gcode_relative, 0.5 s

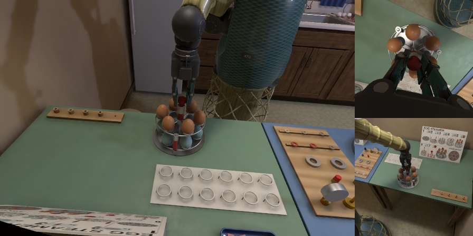R 677 -138 174, -1 0 -100, -43 90 0, 28. Base. Camera 1211 59 541, -73 -28 -62, -41 91 6

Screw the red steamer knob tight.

G91 G1 X0.2 Y0.6 Z0.0 A0.0 B0.1 C-0.4 S42.4
